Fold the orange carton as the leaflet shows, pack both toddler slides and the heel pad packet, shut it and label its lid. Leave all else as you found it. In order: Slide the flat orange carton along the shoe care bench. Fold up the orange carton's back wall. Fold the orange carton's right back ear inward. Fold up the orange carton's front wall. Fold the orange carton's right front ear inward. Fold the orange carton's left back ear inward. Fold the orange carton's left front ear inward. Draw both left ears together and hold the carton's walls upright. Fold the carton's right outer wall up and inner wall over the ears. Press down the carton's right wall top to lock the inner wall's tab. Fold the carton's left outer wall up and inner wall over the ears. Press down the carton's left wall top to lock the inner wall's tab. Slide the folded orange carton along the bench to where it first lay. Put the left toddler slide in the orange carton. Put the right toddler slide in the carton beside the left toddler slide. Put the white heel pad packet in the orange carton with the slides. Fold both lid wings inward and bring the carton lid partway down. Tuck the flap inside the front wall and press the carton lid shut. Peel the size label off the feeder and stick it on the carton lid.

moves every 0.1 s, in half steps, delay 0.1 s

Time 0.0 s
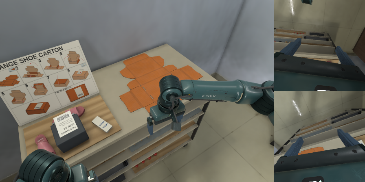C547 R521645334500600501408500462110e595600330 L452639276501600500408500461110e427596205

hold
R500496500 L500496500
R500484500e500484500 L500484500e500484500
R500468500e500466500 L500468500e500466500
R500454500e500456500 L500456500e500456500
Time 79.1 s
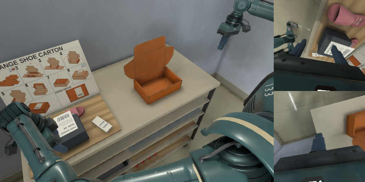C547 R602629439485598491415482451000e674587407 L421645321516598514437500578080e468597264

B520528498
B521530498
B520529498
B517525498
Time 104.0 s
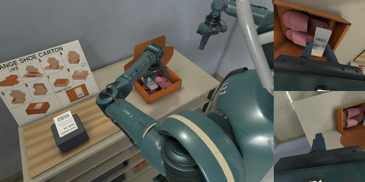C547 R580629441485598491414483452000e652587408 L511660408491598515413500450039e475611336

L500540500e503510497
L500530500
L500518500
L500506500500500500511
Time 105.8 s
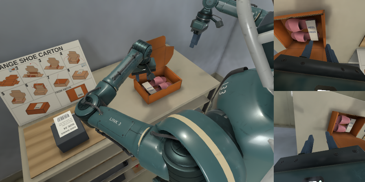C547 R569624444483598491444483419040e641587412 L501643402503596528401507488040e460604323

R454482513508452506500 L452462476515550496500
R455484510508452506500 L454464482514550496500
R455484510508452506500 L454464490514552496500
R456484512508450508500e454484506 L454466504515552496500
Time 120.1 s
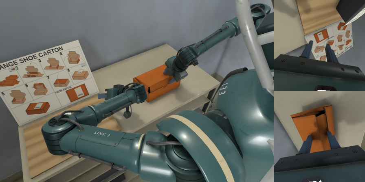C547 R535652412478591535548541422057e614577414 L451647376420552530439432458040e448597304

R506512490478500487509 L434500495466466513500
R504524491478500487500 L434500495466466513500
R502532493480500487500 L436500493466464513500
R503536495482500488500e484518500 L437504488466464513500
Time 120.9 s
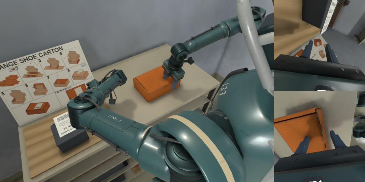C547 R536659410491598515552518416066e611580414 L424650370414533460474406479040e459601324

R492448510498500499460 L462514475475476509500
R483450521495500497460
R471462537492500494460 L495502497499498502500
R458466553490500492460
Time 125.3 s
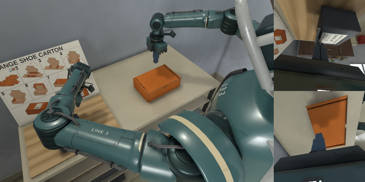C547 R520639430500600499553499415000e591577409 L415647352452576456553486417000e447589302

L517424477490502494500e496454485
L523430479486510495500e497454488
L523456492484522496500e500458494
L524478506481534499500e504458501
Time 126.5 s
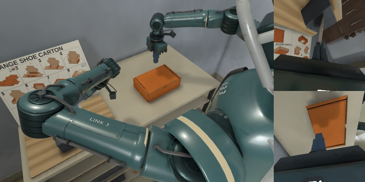C547 R520639430500600500553499415000e591576409 L433630354423561480481448417000e447571300

L533492514478548502500
L537494515479548506500
L542496518481546507500
L549500522485546514500
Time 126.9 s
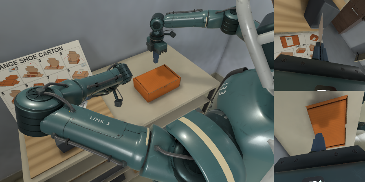C547 R520639430500600499553499415000e591577409 L439629357418557497458436435000e448568300

L559502526487546520500
L563504526488546524500
L563506526490546523500
L563506526490546523500
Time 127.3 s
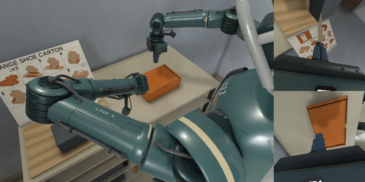C547 R520639430500600500553499415000e591577409 L454630364413543525450422463000e451567309

L563504526490544525500
L563504526490544525500
L563506526490546523500e532492547
L563506526490546523500e536488548
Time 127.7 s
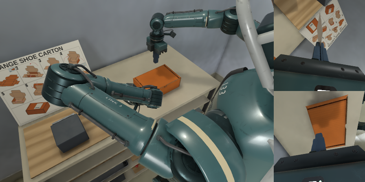C547 R520639430500600500553499415000e591577409 L466631369418531548456412483000e455568317

L567506527490546523500e540490549
L575512533496546522500e541504551
L588518540500546516500e529532544
L595522545504546514500e513554532
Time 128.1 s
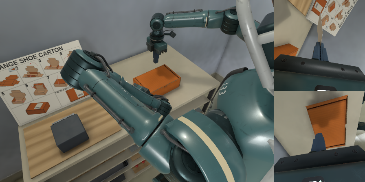C547 R520640430500600500553499415000e591577409 L482633376436522573470405502000e464566329

L600524548505546511500e504564522
L600526549505546511500e502568514
L600526549507546511500e505566511
Re500502500 L596524555506546509500e503556503
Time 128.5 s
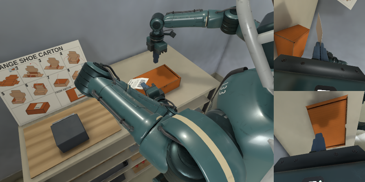C547 R520639430500600500553499415000e591576409 L504639387463515592480402508000e466580334

L592524564506548509500e499550498
L584520573507548511500e496544493
L576520575507546511500e495544491
L561518566505538509500e498538492
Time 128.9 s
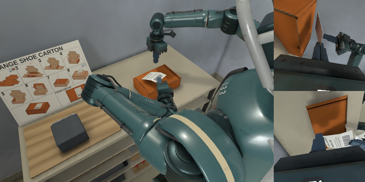C547 R520639430500600500553499415000e591577409 L524644402497508600490401508000e467592335

L547514551502530506500e498530492
L527508532501518504500e498520494
hold
hold
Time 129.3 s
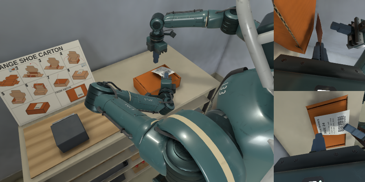C547 R520639430500600500553499415000e591577409 L533646411515507599496400507000e467599334

hold
hold
hold
R502536499 L493510498e492518488
R506570498500502500500 L488522495e487536476
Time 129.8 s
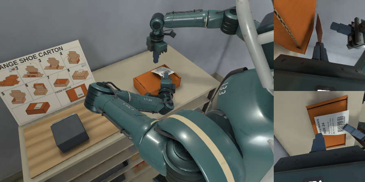C547 R520642430500600500553500415000e591578409 L532647411515507599496400507000e466600333

R506568498 L486528495
R504548499 L488526495
R501532498 L493514496
R500526500 L498506499
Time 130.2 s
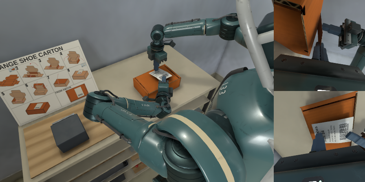C547 R521654430500600499552499415000e591584410 L530652410515507599496400508000e465605330

R500524500
R500522500 L502500499500500500513
L502494499
R500512500 L503490495
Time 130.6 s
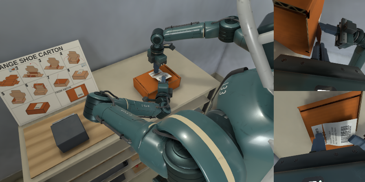C547 R521657430500600500552500415000e591586409 L530652410515507599496400507012e465605330

L515490471
R500508500500500500528 L523492448
R503494497 L506490445
R506478490498500499500 L477484452e465504456
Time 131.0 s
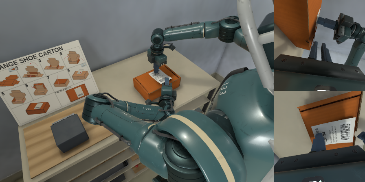C547 R521657429500600500552500415006e591585410 L533649401515507599496400508013e463606327

R513474478495500497500 L451478455e449492435
R519486464493500498500 L433474452500500500537e439486411
R526496458493500496500 L423470453e439478398
R524500460493500496500 L422472457e447480388
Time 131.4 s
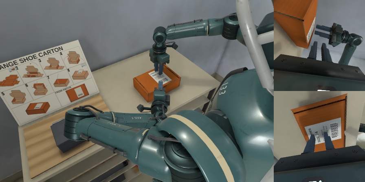C547 R525653423503600496552495415028e596583411 L519644390515507599496400508023e451603308

R520506468493500496500 L418474464
R513514478e509500502 L417478471
R507522488e500504500 L423480477e480474404
R501524498e500508500 L440486483e488486418
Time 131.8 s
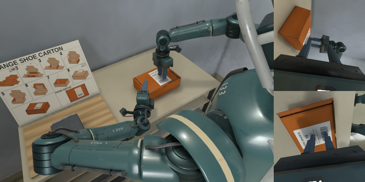C547 R528655418504600493552491415028e598583412 L504639383515507599495400508050e445598290

R500518500510500506500 L464492489
R500512500522502513500 L489498497
R502510501527500515500
R502508501525500514500
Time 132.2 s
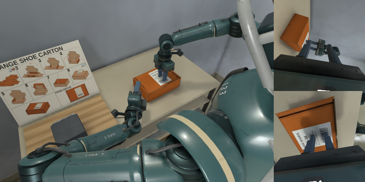C547 R528657417498600504551505414028e601582412 L497637381515507599495400508050e444596279

R502508499515500508500
hold
hold
hold
R507476502
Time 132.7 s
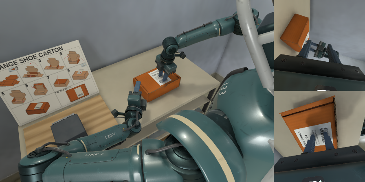C547 R528657417492599513551515415028e604580413 L497637381515507599495400508050e444597279

R516442506500500500532
R537436513e546462502
R562452521e563466502
R580464528
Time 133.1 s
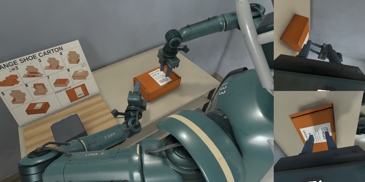C547 R534646419492599513551515415046e614574414 L497637381515507599495400508050e444597279

R587466530
R586468528
R584470527
R570474522
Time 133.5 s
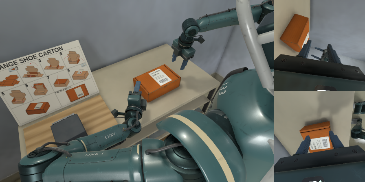C547 R553639426492599513551515415060e633572412 L497637381515507599495400508050e444597279

R550482516e546492487
R525490510
hold
hold
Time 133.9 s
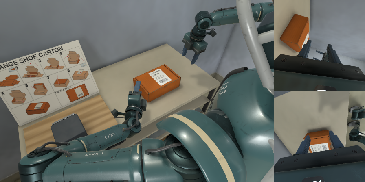C547 R562636429492599513551515415060e640571411 L497637381515507599495400508050e444596279

hold
hold
hold
hold
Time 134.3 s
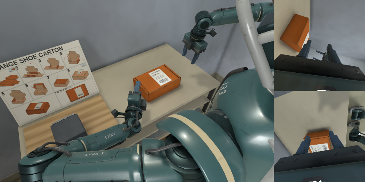C547 R562636429492599513551515415060e640571411 L497637381515507599495400508050e444596279

hold
hold
hold
hold
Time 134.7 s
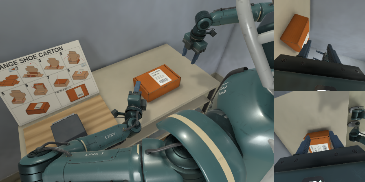C547 R562636429492599513551515415060e640571411 L497637381515507599495400508050e444596279

done
